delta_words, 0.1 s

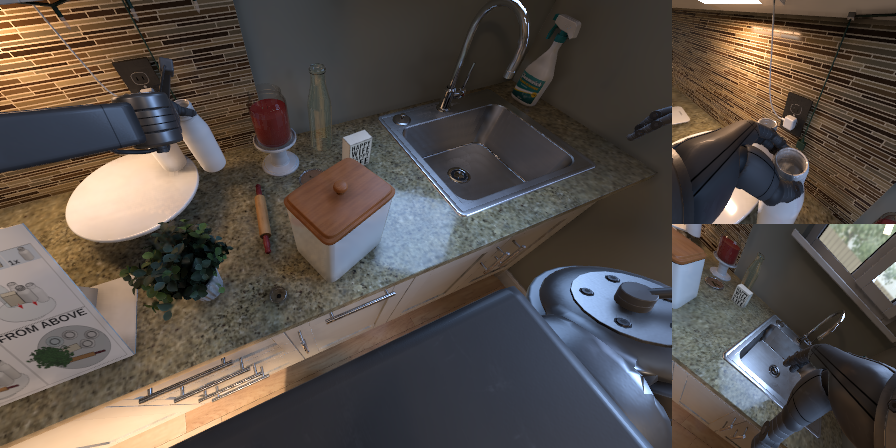R 530 273 326, 0 100 0, -39 0 92, 81, tips 13 -11 103, 20 89 104, 5 90 105, -9 34 56, -18 33 50. L -325 311 501, 20 58 79, 97 0 -25, 36, tips 13 -17 105, 20 -66 105, 6 -66 105, -8 -35 47, -18 -35 43. Base. Head -23 55. Camera 574, 0 83 56, 100 0 0

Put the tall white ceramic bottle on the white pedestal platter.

R right 0 tipaway 0t500500500i500500500m500500500r500500500l500499500 L left 47 up 19 near 37 cw 9 close 15t503479495i499510498m500511497r500500500l500501501
